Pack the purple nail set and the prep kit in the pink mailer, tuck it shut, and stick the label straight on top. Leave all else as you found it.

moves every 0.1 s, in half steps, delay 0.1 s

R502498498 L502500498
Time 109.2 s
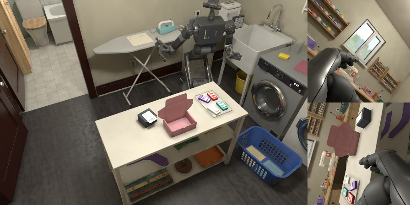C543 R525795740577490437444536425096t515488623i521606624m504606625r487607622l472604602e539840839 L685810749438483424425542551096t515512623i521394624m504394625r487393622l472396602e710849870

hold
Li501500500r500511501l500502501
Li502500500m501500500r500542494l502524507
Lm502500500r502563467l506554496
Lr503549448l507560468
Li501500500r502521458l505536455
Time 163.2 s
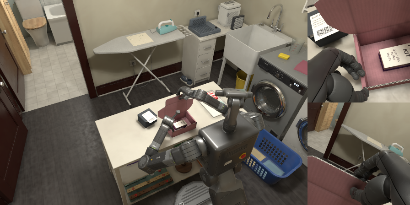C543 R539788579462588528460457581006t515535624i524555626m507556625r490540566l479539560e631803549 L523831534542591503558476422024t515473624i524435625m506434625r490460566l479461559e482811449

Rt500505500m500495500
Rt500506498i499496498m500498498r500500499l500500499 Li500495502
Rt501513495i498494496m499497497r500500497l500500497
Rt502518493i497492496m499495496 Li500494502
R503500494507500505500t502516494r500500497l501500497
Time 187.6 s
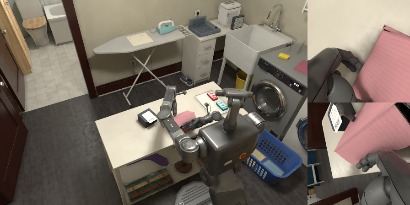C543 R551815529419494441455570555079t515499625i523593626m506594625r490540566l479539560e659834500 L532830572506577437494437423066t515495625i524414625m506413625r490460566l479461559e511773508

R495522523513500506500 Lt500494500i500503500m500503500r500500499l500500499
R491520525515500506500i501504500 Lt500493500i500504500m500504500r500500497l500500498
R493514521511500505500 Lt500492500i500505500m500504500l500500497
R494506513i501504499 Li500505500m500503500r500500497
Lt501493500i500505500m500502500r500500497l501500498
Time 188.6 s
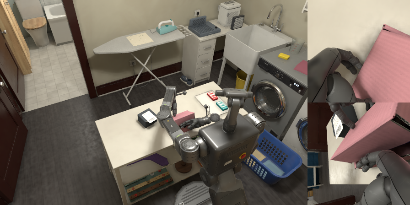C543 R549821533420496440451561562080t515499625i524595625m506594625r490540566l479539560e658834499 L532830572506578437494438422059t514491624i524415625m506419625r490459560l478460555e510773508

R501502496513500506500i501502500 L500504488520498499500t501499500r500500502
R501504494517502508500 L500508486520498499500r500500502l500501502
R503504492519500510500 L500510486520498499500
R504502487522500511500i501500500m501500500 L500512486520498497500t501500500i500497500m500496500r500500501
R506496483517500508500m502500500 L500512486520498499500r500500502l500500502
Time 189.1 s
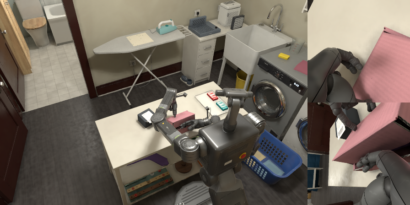C543 R550823533420498440449553568081t515499625i524596625m505594625r490540566l479539560e660834496 L532830572507585448495448415060t514492624i524418625m506418625r490459563l479461557e500775502

R509490479509500505500i500498500 L500514488520498499500i500497500
R523480473500500500500i499498500m503500500 L500516488522498499500t501493501r500500502
R539474471496500499500 L499514490526498499500t500492501i500499500m500499500
R556462481494498497500 L498512488528498500500t500491501
R570452493492498497500m500501500 L499512490528498500500t499491500
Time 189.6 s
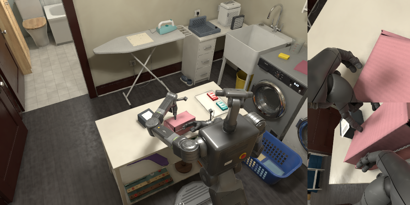C543 R554822528419500441447547571080t515499625i524595625m507594625r490540566l479539560e666833491 L532831570508592462496462408068t516497624i524414625m506414625r490459566l479461559e491779495

R582446511491498495500m499500500 L499510492526498499500t499491500
R581448522491500495500m499500500e560470514 L499510494522498499500t499491500
R555464519 L499508496516498500500t499492500
Lt499492500
R500496500498498502500
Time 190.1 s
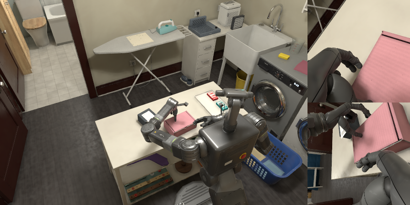C543 R572811529419499441449553568080t515499625i524594625m506594625r490540566l479539560e680827493 L532833569508598481498481402065t515494624i524414625m506414625r490459566l479461559e485783487

Lt500492500
Lt500492500
hold
R498500500t500505500i500494500m500495500 L496482503t500492500i500506500m500506500
Rt500511500i500488500m500489500 L493442505t500488500i500511500m500511500
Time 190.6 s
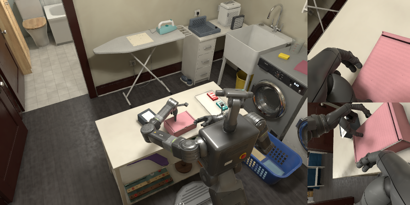C543 R573810529420497440448553567080t515500625i524594625m506594625r490540566l479539560e680827493 L532833569508598483498483402063t515492624i524414625m506414625r490459566l479461559e485783487

Rt500511500i500488500m500488500 L487420506508496503500t500489500i500512500m500512500e482460498
Rt500511500i500488500m500488500 L478432499519488508500t500496500i500502500m500502500
R497500504508498497500t500510500i500488500m500488500 L470464490526482511500t501485497i499506499m500506498r500500498l500500498
R492500515521492491500t500510500i500489500m500488500 L468484486528478511500t500499500i500503500m500503500r500501500l501500500
R487502528531486488500t500509500i500495500m500495500 L466494484528478513500t501494499i500506499m500505499r500501500
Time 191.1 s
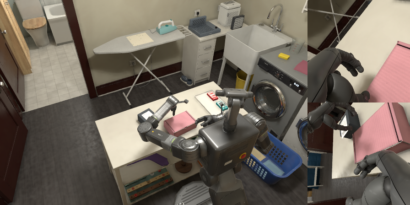C543 R573810530421500439448552568043t515516625i524574625m506575625r490540566l479539560e680827493 L527820570504600496508496400032t515474623i523427625m506427624r490459565l478461558e480777485

R488502534535484487500t500501500m500498500 L464500485528480513500t501486496i499510498m499509498r500500498l500499498
R489502536535486487500t501511498i499493499m500493498r500500498l500501498 L462500485528480513500t500503501i500499501m500499501r500500501l500500501
R488502534535486487500t500503500i500498500m500498500r500500501l500500499 L461502483528478513500i501496501
R488502534535486487500t500509498i500496499m500496499r500500499l500500499 L461502481530478512500
R491502536535484487500t499498501i501502501m500502501r500500501l500500501 L461504479530478512500i500498500
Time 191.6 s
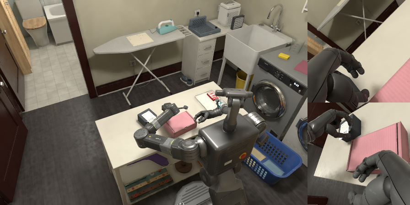C543 R570812538430527434444536574026t516526624i523567625m506567625r490540565l479539559e677824509 L518820567491598520525521406032t515476624i524429625m506428625r490460566l479461560e475781476

R491502539537484487500 L459506477528478513500t500502500e489522465
R491502541537486487500t500496501 L459506477528478513500
R492502543535486487500i500501500m500501500 L458508475528480513500
R492500543535486487500 L460510471528480513500
R492498545535486487500 L458514469528478514500
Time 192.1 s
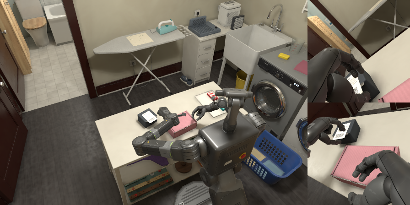C543 R568814549443553437437520575029t515525625i524569626m506569625r490540566l478539560e672820523 L507822562476588540538546420036t515479624i523428625m506427626r490460566l479461560e472788466

R492498547535484487500 L456516469530478514500
R494498549535484489500 L455518467530478512500e502526467
R495498551537486489500 L457520465528478513500
R493498551535486487500 L468516472522482511500
R493494551535486487500 L484508484
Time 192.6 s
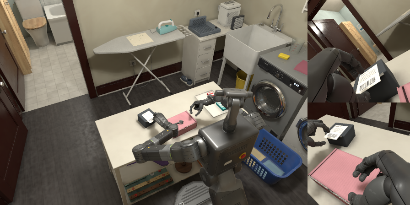C543 R567815561456574449429506570030t515525625i524569626m506569625r490540566l478539560e667814534 L497825555460575553544566440036t515479624i523428625m506427626r490460566l479461560e473795457

R493492553535486487500 L495500495504498501500
R493492555537486487500
R494494545529488490500
R497494523
R501498504
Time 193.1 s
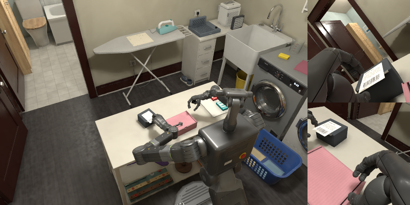C543 R565815575470590469420494560030t515525625i524569626m506569625r490540566l478539560e662808542 L494826553456571555544571445036t515479624i523428625m506427626r490460566l479461560e473797456

hold
hold
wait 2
R501496496
hold
hold
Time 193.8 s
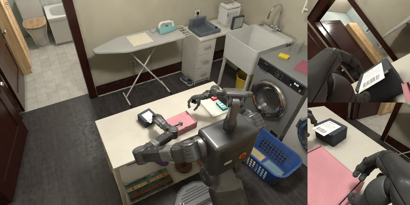C543 R565815575470590470420494560030t515525625i524569626m506569625r490540566l478539560e661807543 L495826553456571555544571445036t515479624i523428625m506427626r490460566l479461560e473797456

hold
L493506509t500497500i500503500m500503500
L486514518t500494500i500505500m500506500
L483520522i500505500
L483520522t500495499i500502499m500502499r500500499l500500499
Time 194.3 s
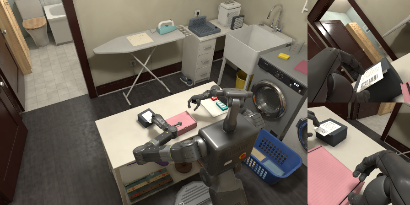C543 R565815575470590470421494560030t515525625i524569626m506569625r490540566l478539560e662807543 L493828556456571555544571445028t515475624i523432625m506432626r490460566l479461560e473797456

L483520522500498500500t501488497i500506499m500506498r500500497l500500498
L483518522t500498500i500501500m500502500r500500499l500500499
L490512513t500495499i500503500m500503499r500499499l500500499
Lt499506502i500498501m500497501r500500502l500500501
hold
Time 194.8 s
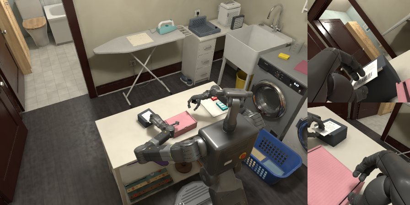C543 R565815575470590469420494560030t515525625i524569626m506569625r490540566l478539560e662807543 L489833561455571554545570445016t515467623i523436625m506436624r490460565l479461558e475799459

Lt500505501m500498501
Lt500502500
hold
Lt500496500i500504500m500503500
Lt500494500i500506500m500505500
Li500506500m500505500
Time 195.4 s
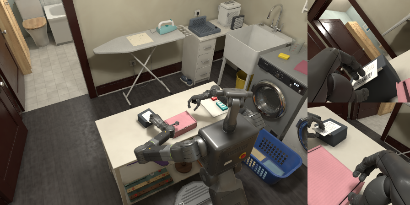C543 R565815575470590469420494560030t515525625i524569626m506569625r490540566l478539560e662807543 L489833561455571555545570445020t515471625i524436626m506435625r491460566l479461559e475799458

Lt500495500i500506500m500505500
Lt500495500i500506500m500505500
Lt500495500i500507500m500505500
Lt500497500i500502499m500505500
Lt500496499i499503499m500502499r500500499
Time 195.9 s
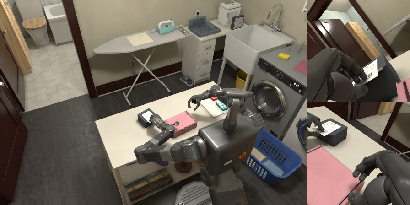C543 R565815575470590469420494560030t515525625i524569626m506569625r490540566l478539560e662807543 L489833561455571555545571445007t515465625i524444627m507442626r491460566l479461559e475799458

Lt501491497i499504498m500503498r499499498l500500499
L500500500t501487496i499506498m499505497r500500497l501500497
L500498500t501488496m499506497r500500497
L497484504r500500497l501499497e493488507
L493468509t501491497i499507498r500500497e489480508
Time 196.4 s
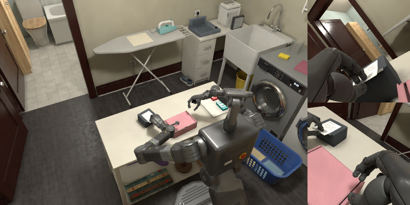C543 R566815575470590470420494560030t515525625i524569626m506569625r490540566l478539560e662807543 L489832561455571555545571445002t515461624i524445626m506443625r490460563l479461557e475799458

L490456513i498508497m500505498r500500497l500500498e489476508
L488452514r500500497l500500498
L490448513t501494498l500500498
L490446513r500499497l500499498
L488440514l500499498
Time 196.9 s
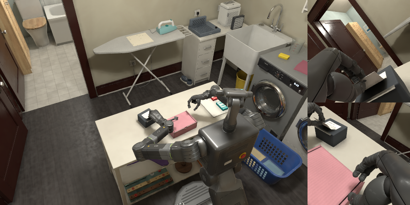C543 R565815575470590469420494560030t515525625i524569626m506569625r490540566l478539560e662807543 L486822564455571554545570445000t515458623i523447625m506446624r490460559l479460553e473794460

L491438511e489472509
L503442508r499499499l500499499e492474513
L521452503500502500500
L548470496500504500500r500499499
L573486490500506502500
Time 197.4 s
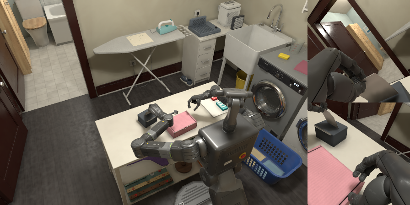C543 R565815575470590469420494560030t515525625i524569626m506569625r490540566l478539560e662807543 L486810566456571555545570445000t515459623i523448625m506446624r490458557l478458551e471788463

L589498486500508502500e524518531
L595500484500508500500e529518535
L593500484502506500500e531520536
L595502484500506500500e537524538
L593502484500506500500e541524539
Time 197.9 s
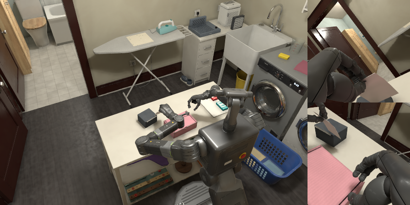C543 R565815575470590470420494560030t515525625i524569626m506569625r490540566l478539560e662807543 L509808564459570558541571443000t515459623i523448625m506446624r490458556l478458551e477792470

L593500484500508500500e543524539
L593502484500508500500e545524538
L595502484500508500500e552522542
L593500484500506500500e556520541
L587500485500506500500e555518537
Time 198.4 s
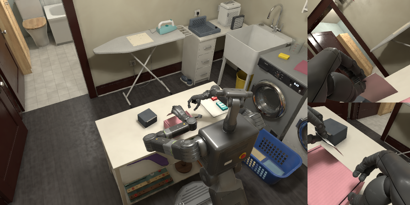C543 R566815575470590469420494560030t515525625i524569626m506569625r490540566l478539560e662807543 L530809561462571560538571440000t515459623i523448625m506446624r490458556l478458551e488798480

L557500489
hold
hold
hold
hold
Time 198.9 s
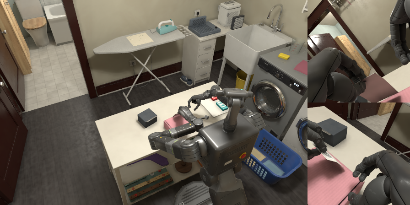C543 R566815575470590469421494560030t515525625i524569626m506569625r490540566l478539560e662807543 L542809559464571561536571439000t515459623i523448625m506446624r490458556l478458551e495801485

L502512498500496500500
L503524496500492500500
L508534483e521532487
R493500495 L514534472e521544475
R468510484500496502500 L518540465e521554463
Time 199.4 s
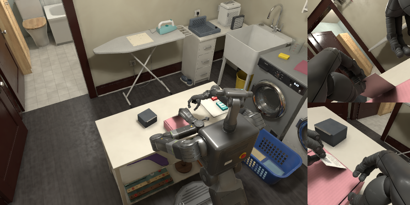C543 R566815575470590469421494560030t515525625i524569626m506569625r490540566l478539560e662807543 L543815558462571559538571440000t515459623i523448625m506446624r490458556l478458551e498804484

R438522470498492502500 L518544465e523554459
R418532462496490503500 L513546472e522552455
R414534463496490503500 L509544479e521544457
R419532464496490503500 L504536485e514530470
R425534465496492503500 L505528489
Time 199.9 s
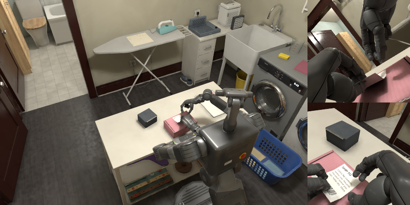C543 R550821568470589465417494555030t515525625i524569626m506569625r490540566l478539560e651811542 L547826551462571559538570440000t515459623i523448625m506446624r490458556l478458551e503816475

R446540475498494502500 L501516496
R470546486
R491540493
R497528496
R500512498
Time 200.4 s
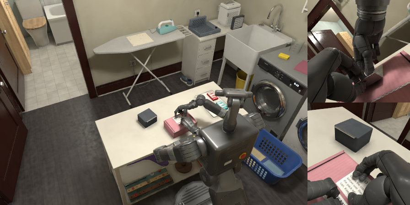C543 R540831564470588463415493552029t515525625i524569626m506568625r490540566l478539560e643815539 L547829551462571559538571440000t515459623i523448625m506446624r490458556l478458551e504818472

R502512498
Rt499500500m500502501
L500496498
R502510498
Rm499503502 Lt500497499i500502499m500501499
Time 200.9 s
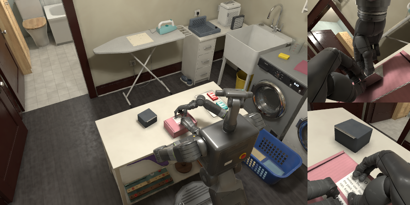C543 R540831564470588463415493552030t516524625i524569626m507568624r490540566l478539560e643815539 L547829551462571559538571440000t515459623i523448625m506446624r490458556l478458551e504818472

Lt499500500i500501500m500501500
Lt500501500i500499500m500499500
Lt500501500i500498500m500498500
Rt498500500m499504503 Lt500502500i500497500m500497500
Lt500502499i500496500m500496500
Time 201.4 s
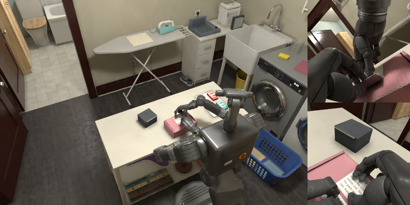C543 R540831564470588463415492552030t515524625i524569626m506568624r490540566l478539560e643815539 L547828550462571559538571440001t515461624i523446625m506445624r490458556l478458551e504818472

Lt500506500i500493500m500495501r500501504l500501501
Rm499505503 Lt500507500m500495501l501502505
Lt501507501i500496501r500501507l500501504
Rm499506503 Li500498501l500501503
L502496498t501503500m500499500r500501504l500500502
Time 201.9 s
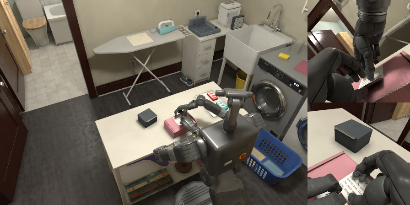C543 R540831564470588464415492552029t514524625i524569626m506568625r490540566l478539560e643815539 L547828550462571559538571440016t514470624i523439625m506439625r490459561l479460555e504818472

Rm500507503 L503494496r500500502e507506493
Rt500500499 L505490493t501500500r500500502l500500502e511512489
L508490487e512516484
Rm499508503 L512488480500500500500t501499500l500500502e514516484
Rt501500501m499509503 L515486476t500498500l501501502e516516484
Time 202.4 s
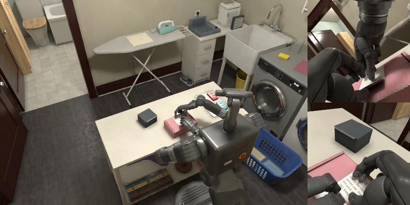C543 R540831564470588463415492552028t514524624i524569626m506566625r490540566l478539560e643815539 L548828549461571559538571440019t515472625i523438626m506438625r490460566l478460558e505820470

Rt501500501m499510503 L516484472e519520479
Rm499511503 L518482467t499497499e525526475
L513486474e521522475
Rm499511504 Le512512486
hold
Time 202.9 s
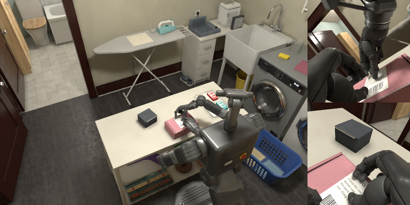C543 R540831563470588464415492552029t515525625i524569626m506568625r490540566l478539560e643815539 L552824543461571559538571440016t515469624i523438626m506438625r491460566l479461560e510825465

hold
hold
Rm500511504
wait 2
L496500503
Rm499511504
hold
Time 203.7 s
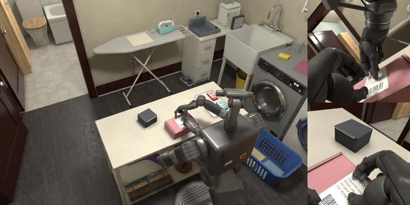C543 R540831563470588464415492552030t515524625i524569626m506569625r490540566l478539560e643815539 L552824543461571559538571440016t515469624i523438626m506438625r491460566l479461560e511825465

Rm499512504
hold
L494496499
L475476481e492510471
R498508500 L449456468498502500500e481514444
R498494500m500512504 L417454481491508495500e451500436
R499478496 L394464506483516492500e413470453
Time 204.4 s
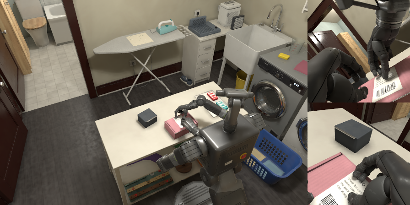C543 R540831563470588464415492552031t515524625i524569626m506570626r490540566l478539560e643815539 L546819539462572559537570439016t515469624i523438626m506438625r491460566l479461560e509827459

R511478478 L382472521479520491500e388444464
R525486458m500494498 L382472523479522491500e382426465
R535496445m500490497 L386472521478522489500
R533498443498502500500m500491497 L386472521476522489500
R521508463 L386472521476522489500
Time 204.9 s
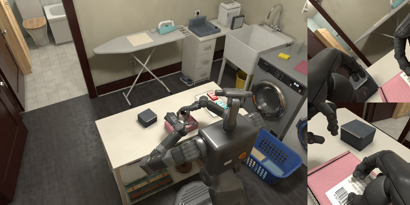C543 R545828555471588463415493552032t515524625i524569626m506572627r490540566l478539560e648816537 L518812544478584550530554422016t515469624i523438626m506438625r491460566l479461560e484813449

R510518483m500498499 L392474520478520489500
R502524500 L429482513487514492500
R500524502
R502514500
hold
